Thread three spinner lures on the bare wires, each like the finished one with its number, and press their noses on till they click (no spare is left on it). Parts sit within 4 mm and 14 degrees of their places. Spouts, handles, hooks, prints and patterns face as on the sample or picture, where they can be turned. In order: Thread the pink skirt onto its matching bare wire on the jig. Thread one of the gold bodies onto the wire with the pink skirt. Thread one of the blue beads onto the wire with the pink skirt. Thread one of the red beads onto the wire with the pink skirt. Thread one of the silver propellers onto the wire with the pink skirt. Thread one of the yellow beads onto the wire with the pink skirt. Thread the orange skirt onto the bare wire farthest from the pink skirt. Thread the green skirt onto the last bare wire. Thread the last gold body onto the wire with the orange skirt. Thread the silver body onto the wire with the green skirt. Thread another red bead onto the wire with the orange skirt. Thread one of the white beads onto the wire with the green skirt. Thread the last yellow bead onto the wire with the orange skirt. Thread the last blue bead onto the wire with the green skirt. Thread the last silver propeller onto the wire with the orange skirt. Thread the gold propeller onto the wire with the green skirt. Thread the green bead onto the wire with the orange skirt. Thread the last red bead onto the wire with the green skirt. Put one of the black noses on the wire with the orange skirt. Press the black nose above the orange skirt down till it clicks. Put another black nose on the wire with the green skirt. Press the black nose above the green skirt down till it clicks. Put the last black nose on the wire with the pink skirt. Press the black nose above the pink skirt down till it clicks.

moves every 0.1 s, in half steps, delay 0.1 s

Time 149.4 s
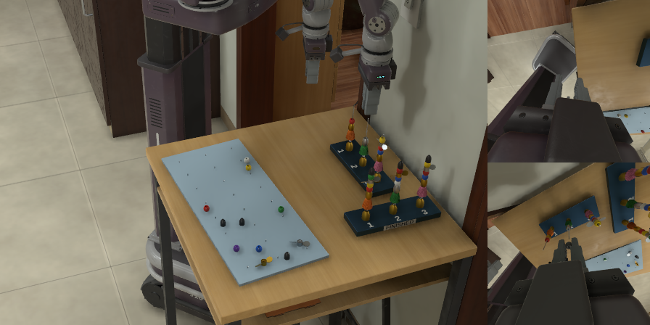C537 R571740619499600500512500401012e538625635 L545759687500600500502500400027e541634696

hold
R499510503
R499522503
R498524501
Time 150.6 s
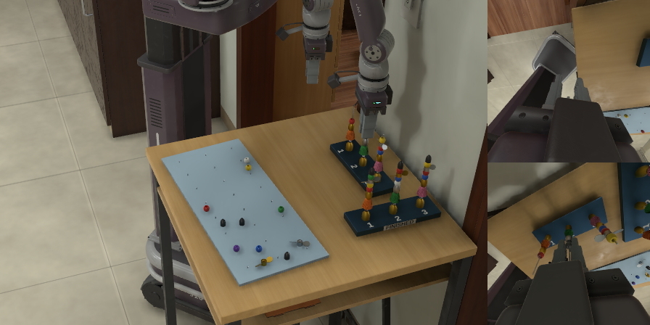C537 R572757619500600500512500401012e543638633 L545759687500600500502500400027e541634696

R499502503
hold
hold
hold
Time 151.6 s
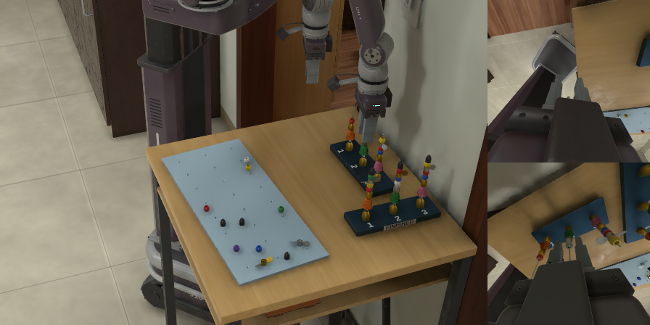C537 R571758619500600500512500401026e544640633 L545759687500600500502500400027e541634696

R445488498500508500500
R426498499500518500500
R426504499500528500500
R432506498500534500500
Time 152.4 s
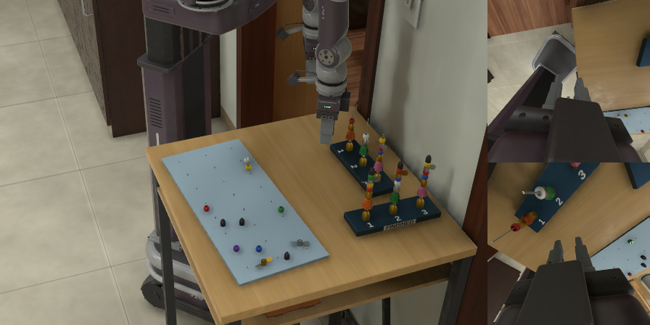C537 R547759619500600500478500403026e536634627 L545759687500600500502500400027e541634696

R442506500500536500500
R442506500498536501497
R442506500500536500500
R442508500500536500500
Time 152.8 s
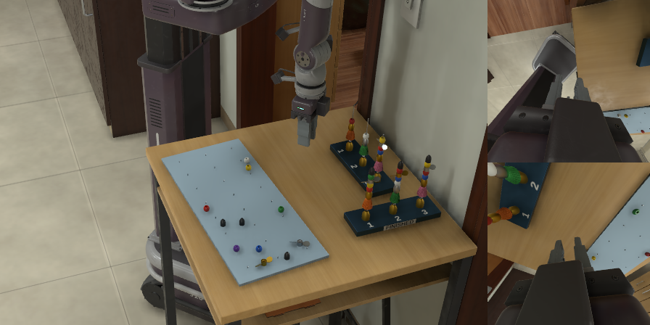C537 R535761618500600500453500412023e531635622 L545759687500600500502500400027e541634696

R442508500500536500500
R442506500500538500500
R442506500500536500500
R442506500498536501500
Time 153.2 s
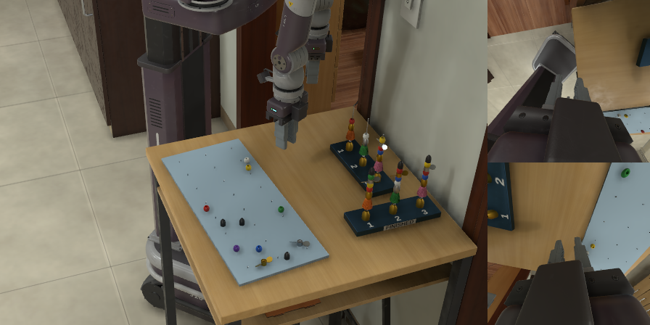C537 R523763618500600500431500428023e525636617 L545759687500600500502500400027e541634696

R442508500498536501500
R442510500500536500500
R437518500500534500500
R437528500501530502500
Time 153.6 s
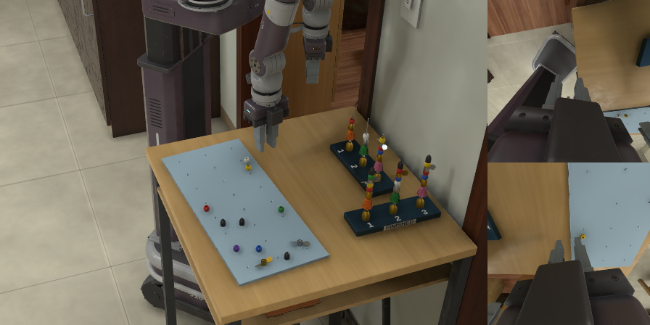C537 R509766617500600500413501451023e515640608 L545759687500600500502500400027e541634696

R453532501498520501500
R474530502498508501500
R490518503
R497504504
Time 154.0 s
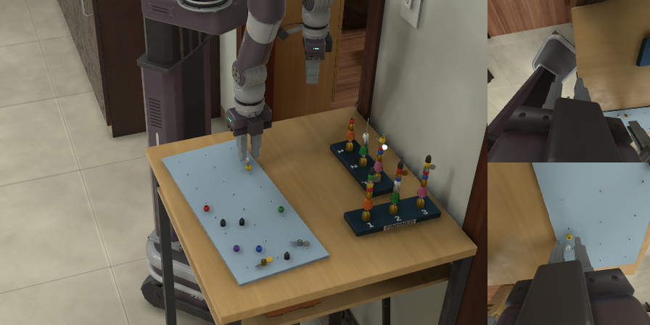C537 R502772617500600500409500459023e510647604 L545759686500600500502500400027e541634696

hold
hold
R499508503
R501520502
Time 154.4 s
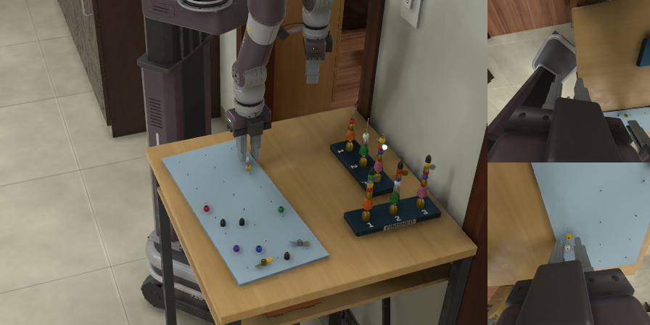C537 R502772617500600500409500459023e510647604 L545759687500600500502500400027e541634696

R501530502
R499534503
R499528503
R499516503
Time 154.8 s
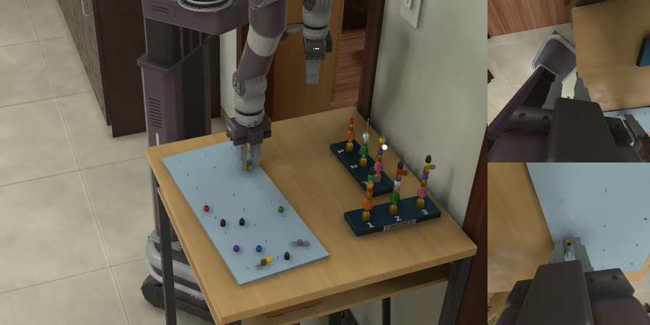C537 R502779617500600500409500459023e511654603 L545759687500600500502500400027e541634696

R499506503
hold
hold
R499498503500500500486
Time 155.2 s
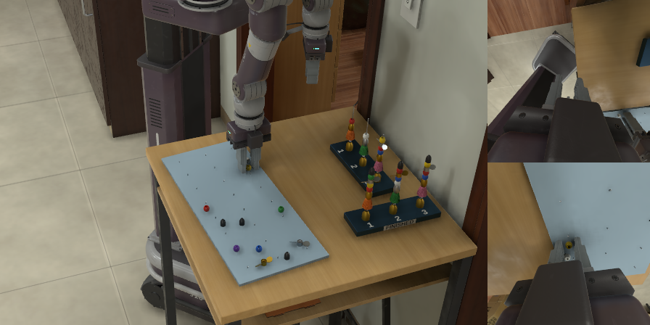C537 R502780617500600500409500459023e511656602 L545759687500600500502500400027e541634696

hold
hold
hold
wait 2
R501484502
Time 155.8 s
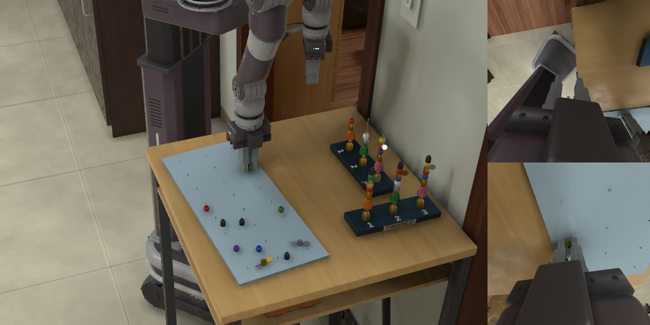C537 R502780617500600500409500459012e511656602 L545759687500600500502500400027e541634696

R506466504
R522444509500498500500
R541432515500494500500
R564434519500484500500
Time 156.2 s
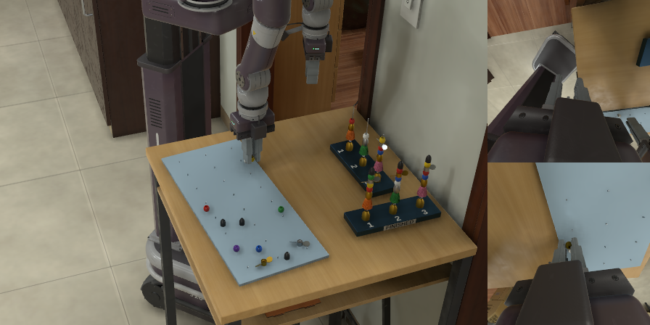C537 R506772618500600500409500458012e513650605 L545759687500600500502500400027e541634696

R577444524500474500500
R585452526500466500500
R588456527502464499500
R588458527502464499500
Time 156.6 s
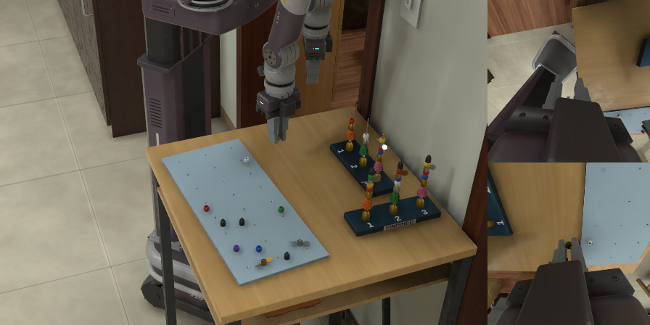C537 R522761623499600499419499441012e525636618 L545759687500600500502500400027e541634696

R587458526502464499500
R588458527502464499500
R588456527500464500500
R587456526499462498500
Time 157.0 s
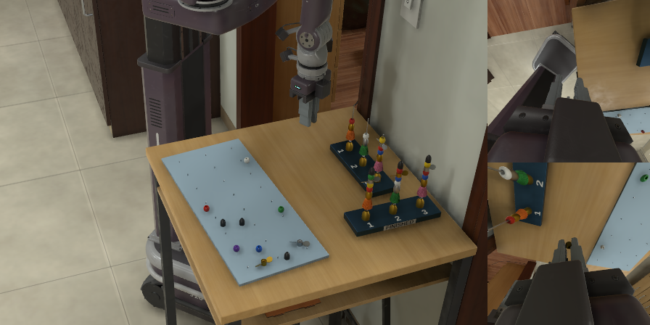C537 R540752628499600500437500423012e532628631 L545759687500600500502500400027e541634696

R588458527499464498500
R586460528500470500500
R581460526500476500500
R559470519502484499500
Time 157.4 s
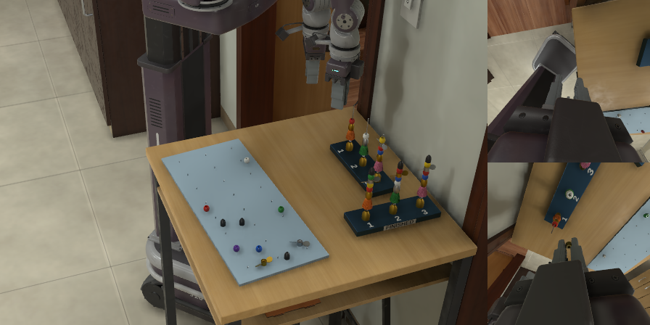C537 R558744633499600499457499410012e535622641 L545759687500600500502500400027e541634696

R538480512
R519490506
hold
hold
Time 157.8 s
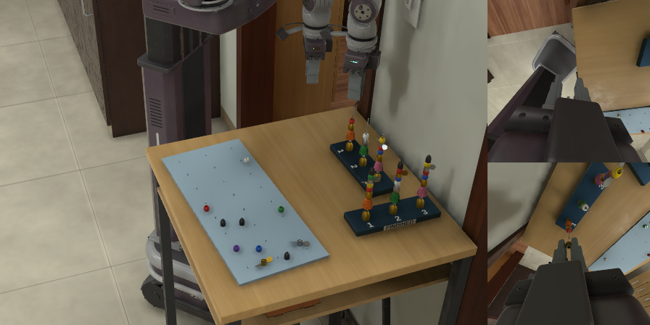C537 R565740635500600500461500408012e537621644 L545759687500600500502500400027e541634696

hold
hold
hold
R496498502
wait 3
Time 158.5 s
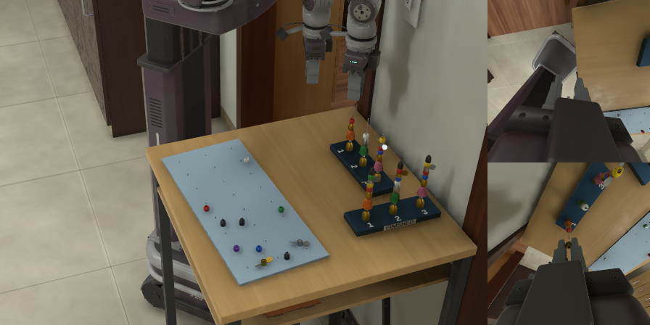C537 R565740635500600500461500408012e537621644 L545759687500600500502500400027e541634696

R498514501
R498526501
R498528501
R498526501
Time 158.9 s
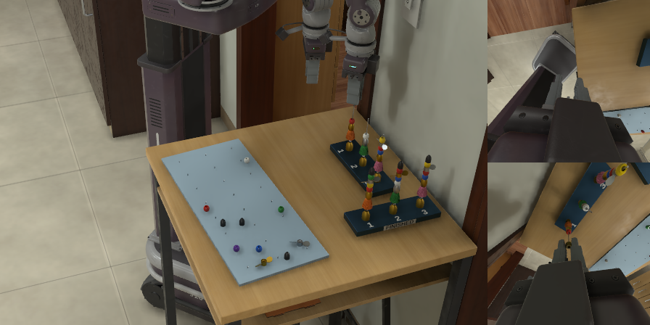C537 R565745635500600500461500408012e538624644 L545759687500600500502500400027e541634696

R498536501
R498548501
R498546501
R498534501499500498514
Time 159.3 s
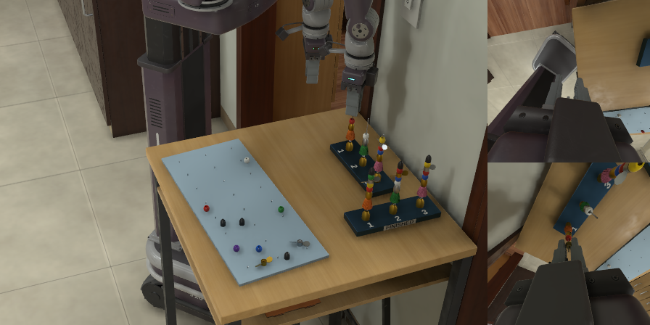C537 R565754635499600500461500408012e542632642 L545759687500600500502500400027e541634696

R498516501
hold
R497498504500500500500
hold
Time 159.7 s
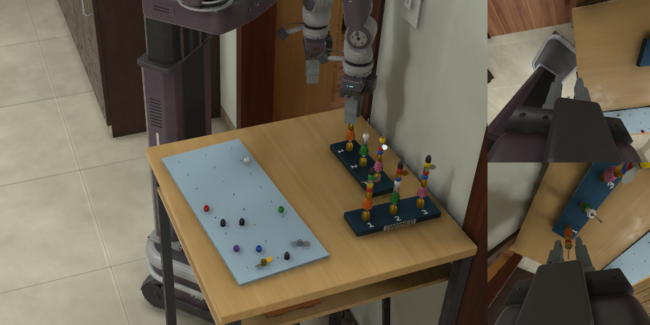C537 R565756635500600500461500408026e543634642 L545759687500600500502500400027e541634696

hold
R500498500
hold
hold
R498482501
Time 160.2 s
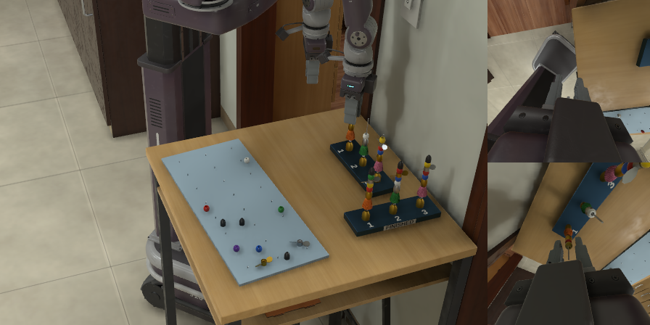C537 R565756635500600500461500408026e543634642 L545759687500600500502500400027e541634696

R498462501
R497434499
R495416494
R481426476
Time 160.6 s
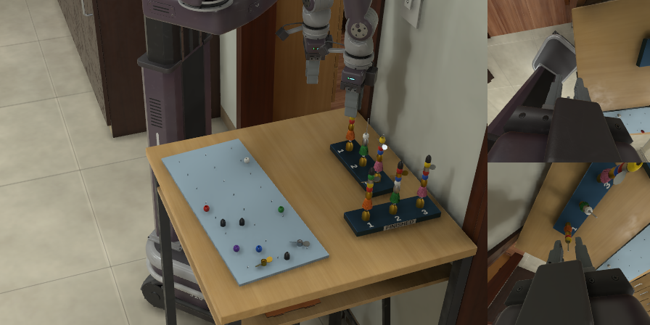C537 R565749635500600500461500408026e540628643 L545759687500600500502500400027e541634696

R468450454
R454484431
R447512417
R442526413498498501500
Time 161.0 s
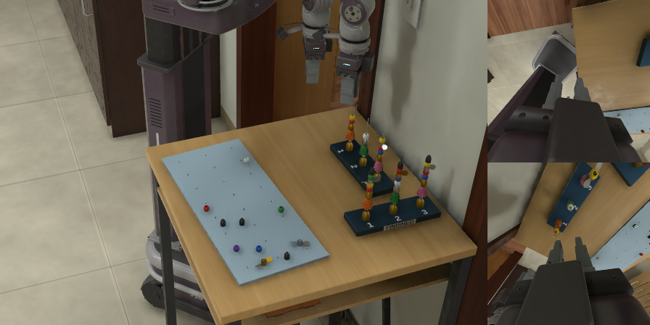C537 R558739624500600500461501408026e531619634 L545759687500600500502500400027e541634696

R440530412
R439530414498498501500
R441530413498498501497
R441528411
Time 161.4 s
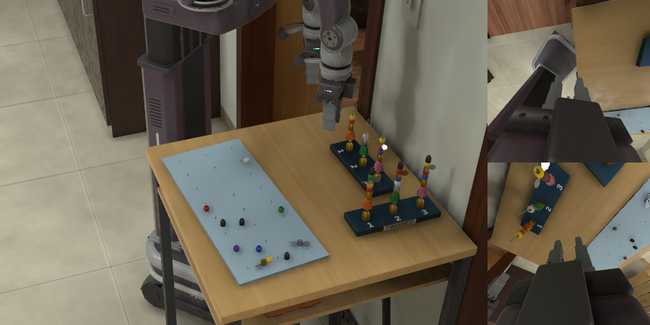C537 R547744608500600501462501407026e527623624 L545759687500600500502500400027e541634696

R440528412
R441530413
R441530413498498501500
R441530413
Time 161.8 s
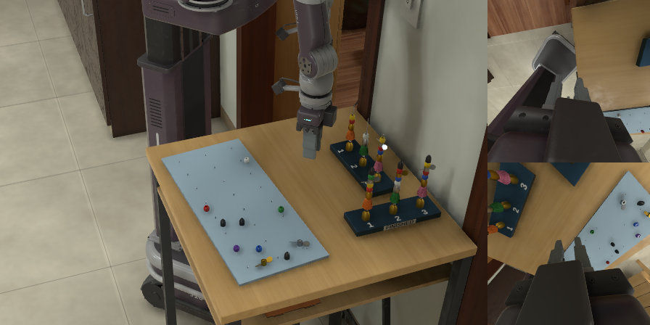C537 R535751589501600501463501407023e519630610 L545759687500600500502500400027e541634696

R441530413
R441528413496498502500
R441528413
R442530415
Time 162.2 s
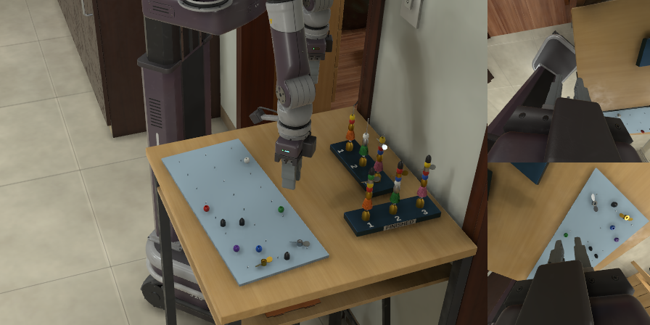C537 R523757571500600501464501407023e509638599 L545759687500600500502500400027e541634696

R442532415498498501500
R446538420
R451544430
R466544455
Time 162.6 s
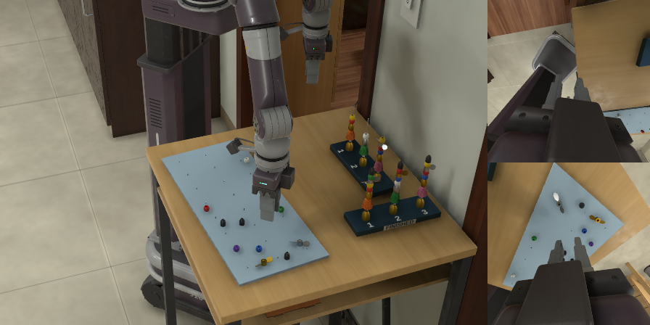C537 R512764553500600501465501406023e500650590 L545759687500600500502500400027e541634696

R482536478
R493520495
R498506501
hold
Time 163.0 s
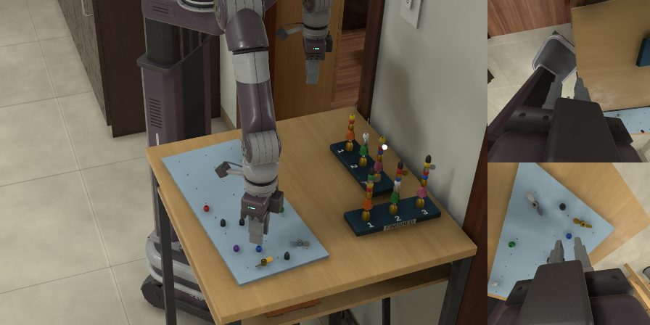C537 R507772546500600500465500406023e497660587 L545759687500600500502500400027e541634696

hold
R498508501
R499518503
R499530503
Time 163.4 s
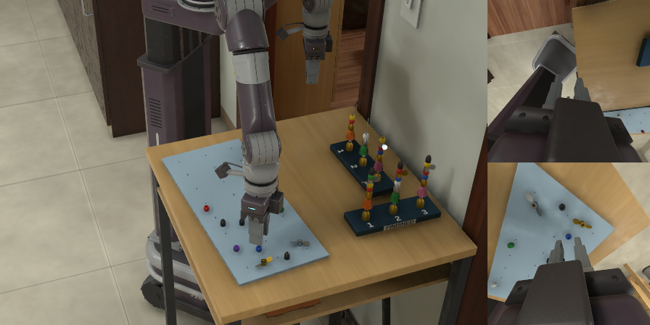C537 R507773546500600500465500406023e497662587 L545759687500600500502500400027e541634696

R499534503
R499528503
R499516503
R499506503
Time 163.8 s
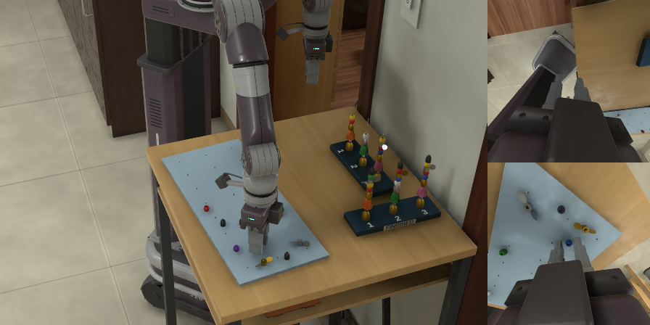C537 R507779546500600500465500406023e497667587 L545759687500600500502500400027e541634696

hold
hold
R499496503500500500486
hold
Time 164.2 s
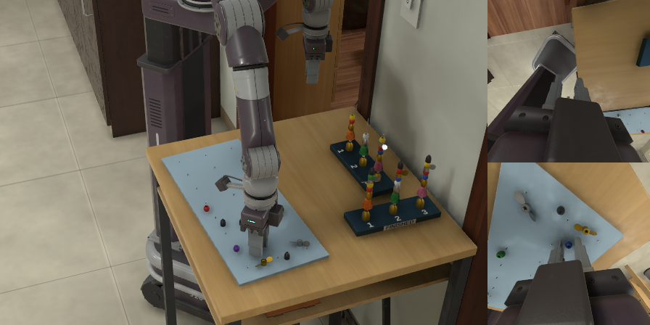C537 R507780546500600500465500406023e497668587 L545759687500600500502500400027e541634696

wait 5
R501498502
hold
hold
R499496503
hold
hold
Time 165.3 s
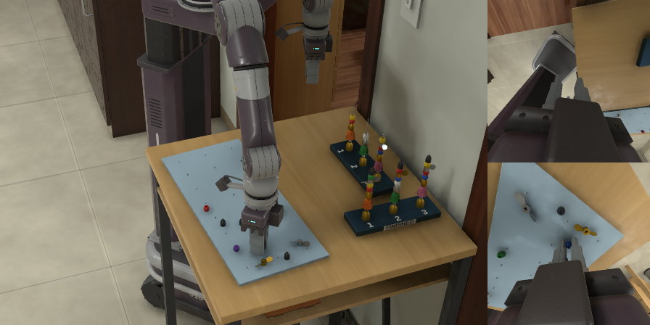C537 R507780546500600500465500406013e497668587 L545759687500600500502500400027e541634696

R500482504
R505464509
R519444524
R537432542500498500500
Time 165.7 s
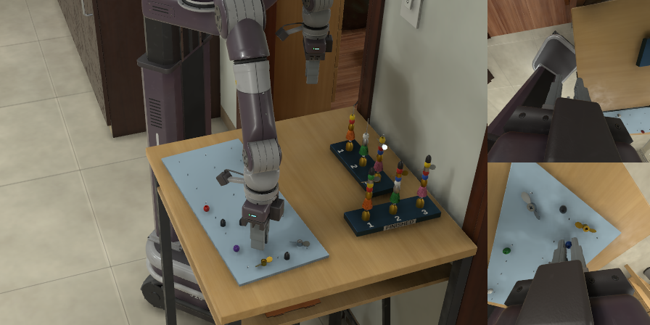C537 R508776547500600500465500406013e497665587 L545759686500600500502500400027e541634696

R552438563500496500500
R563454576502494499500
R567464580502494499500
R567466580502492499500
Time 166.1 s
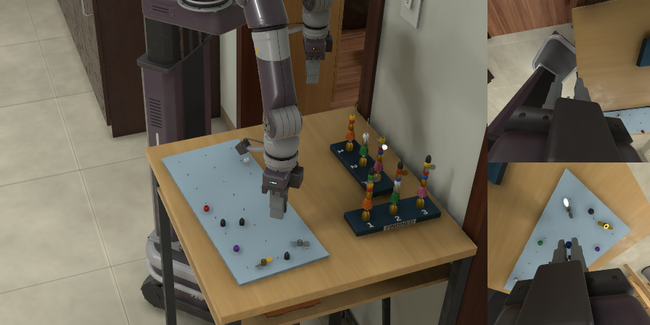C537 R520764560500600499468499405013e505649592 L545759687500600500502500400027e541634696

R567466580502492499500
R568466582502492499500
R568466582502492499500
R568466582502492499500
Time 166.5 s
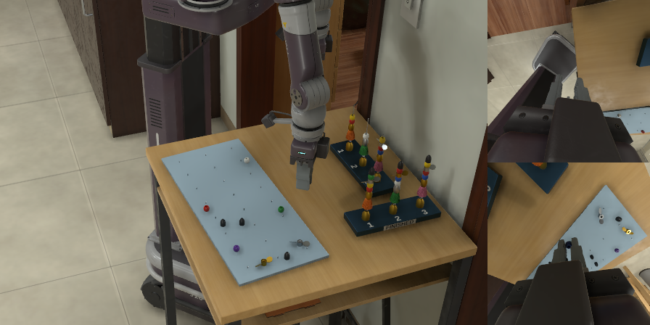C537 R534758576500600499473499404013e515640602 L545759687500600500502500400027e541634696

R568466582502492499500
R568466582502492499500
R568468582502492499500
R569468584502490499500
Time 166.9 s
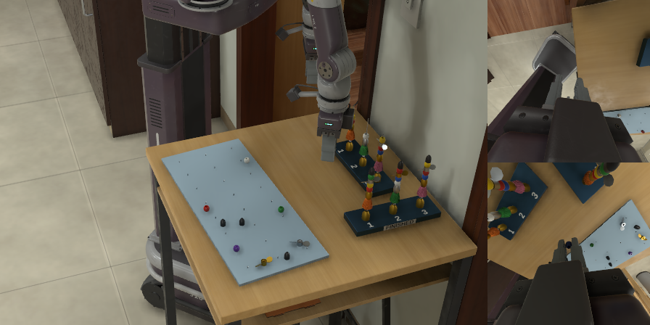C537 R548751592500600499479499402013e525633613 L545759687500600500502500400027e541634696

R569466584502490499500
R568466582502492499500
R567468580502494499500
R565468575500496500500
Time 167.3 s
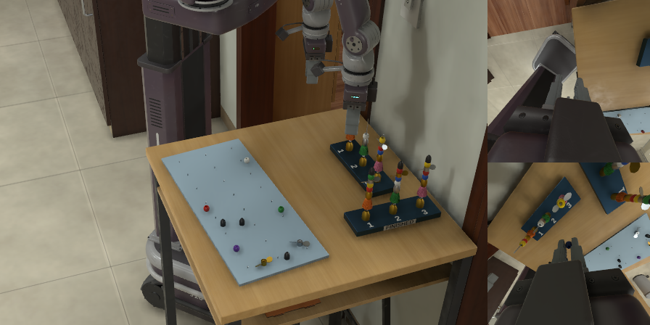C537 R562744609500600499485499401013e532628626 L545759687500600500502500400027e541634696

R550476560
R531484540502498499500
R515492521
hold
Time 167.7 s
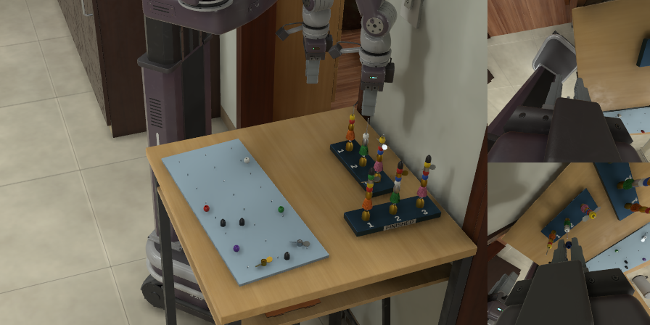C537 R571740619500600499486500401013e537626635 L545759687500600500502500400027e541634696

hold
hold
hold
R498512501
R496526502
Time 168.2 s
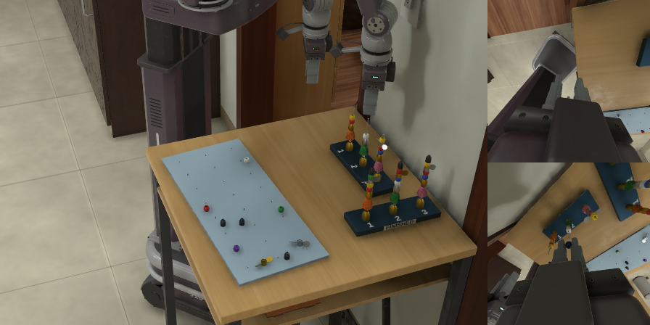C537 R572740619500600500487500401013e537625636 L545759687500600500502500400027e541634696

R496528502
R498526501
R498536501
R499546503
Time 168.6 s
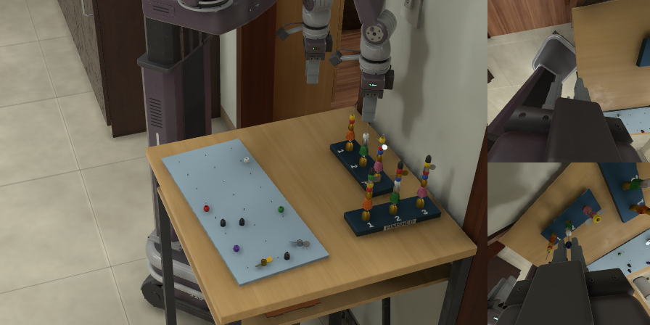C537 R571746619500600500487500401013e539630635 L545759687500600500502500400027e541634696

R497544504
R498534501500500500513
R498518501
hold
